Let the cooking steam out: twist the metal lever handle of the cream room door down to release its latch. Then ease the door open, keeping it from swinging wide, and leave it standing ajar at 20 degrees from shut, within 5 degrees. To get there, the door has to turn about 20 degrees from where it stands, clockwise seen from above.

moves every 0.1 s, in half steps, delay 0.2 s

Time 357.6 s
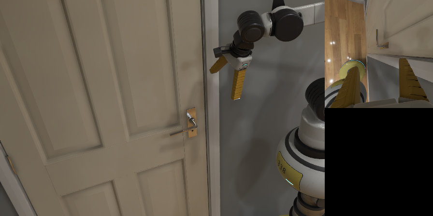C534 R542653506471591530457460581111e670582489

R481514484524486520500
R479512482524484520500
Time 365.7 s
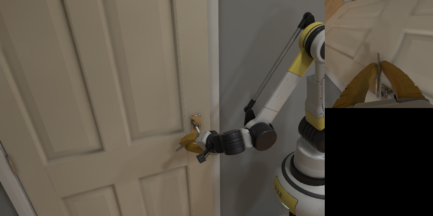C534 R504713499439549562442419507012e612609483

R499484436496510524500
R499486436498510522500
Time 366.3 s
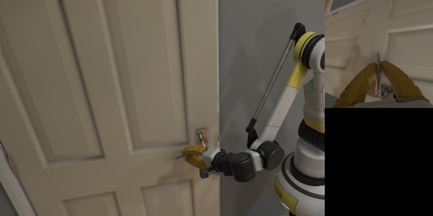C534 R504708478435534568469407517012e605612473

R496494448499508508500
R494494451500508506500
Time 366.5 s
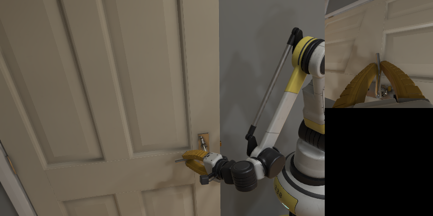C534 R504707472436530570475405518012e602614468

R495496457500506504500
R495496465500504502500
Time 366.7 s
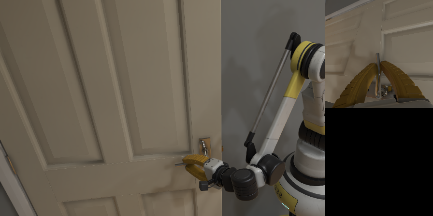C534 R504706466437528573479404519011e600615465

R496498472500504502500
R496498480
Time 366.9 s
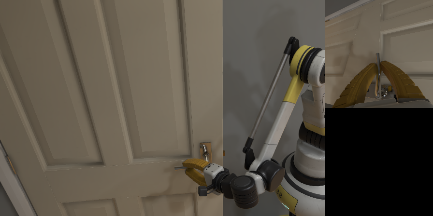C534 R504706461439527574482404520012e598617461

R497498488502502500500
R496498496
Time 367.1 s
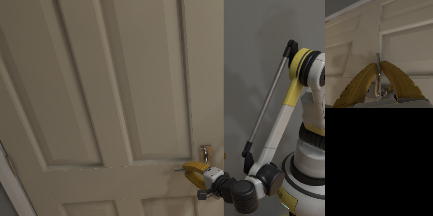C534 R503706458440526575483404521012e597618459

hold
hold
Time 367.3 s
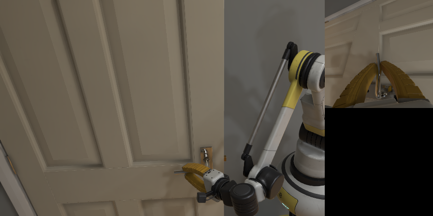C534 R503705456440526576484403520012e597619458

R500500500500500500500
hold
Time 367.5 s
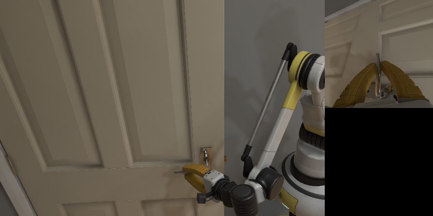C534 R503705456440525576485403520012e596619458

hold
hold
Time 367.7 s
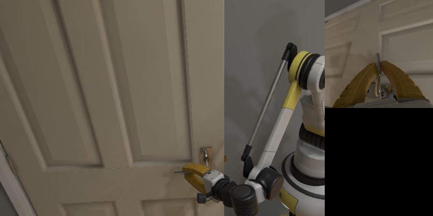C534 R503705456440525576485403520011e596619458

R500500500500500498526
hold
hold
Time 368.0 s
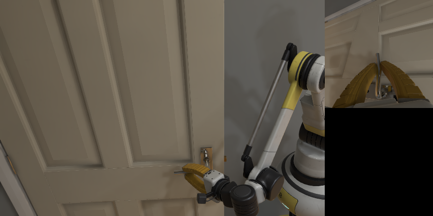C534 R503705456440525576485403520011e596619458

hold
hold
hold
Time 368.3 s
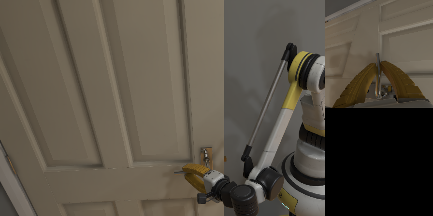C534 R503705456440525576485403520011e596619458

R500500500500500500536
R509496487
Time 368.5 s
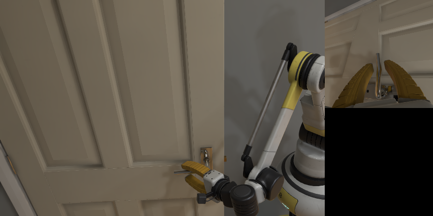C534 R503705456440525576485403520035e596619458

R524488470498500498540
R540480449498500498539
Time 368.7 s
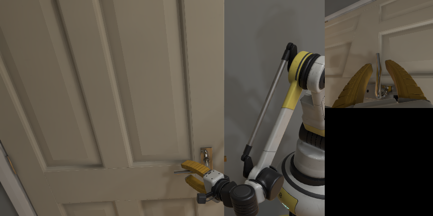C534 R503705456440525576485403520051e596619458

R549476436500500500500
R552478430
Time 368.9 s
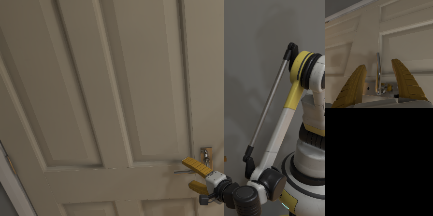C534 R506704452440526576484403521087e598618458

R551478434
R540482449
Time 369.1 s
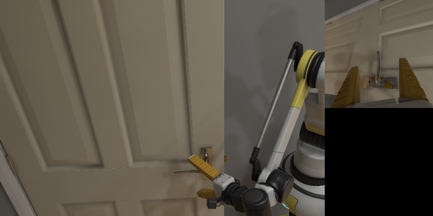C534 R511702445440526576484404521111e601617457

R527488466
R514494481
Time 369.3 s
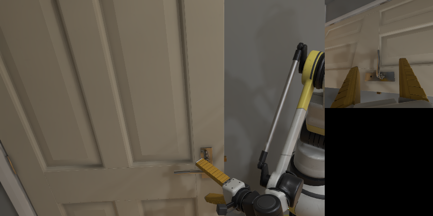C534 R517699438440526576484404521111e604617455

hold
R500500500
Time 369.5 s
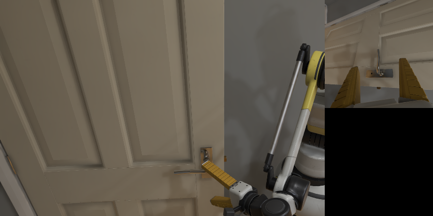C534 R520698434440526576484404521111e606617454

hold
hold
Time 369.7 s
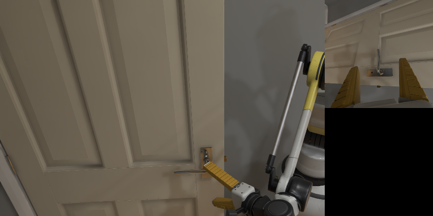C534 R521697433440526576484403521111e606617454

hold
hold
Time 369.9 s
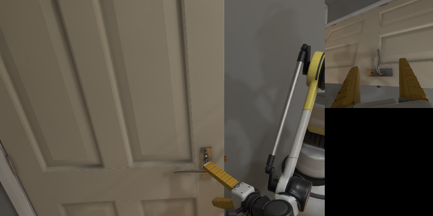C534 R521697433440526576484403521111e606617454

hold
hold
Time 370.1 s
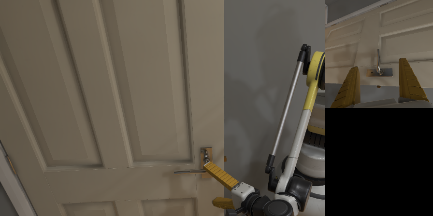C534 R521697433440526576484403521111e606617454

hold
hold
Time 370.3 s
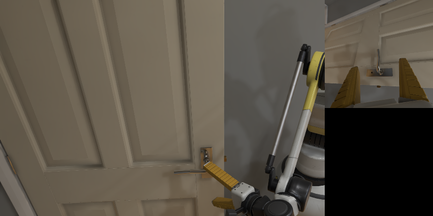C534 R521697433440526576484403521111e606617454

hold
hold
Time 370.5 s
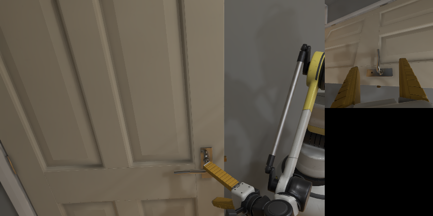C534 R521697433440526576484403521111e606617454

done
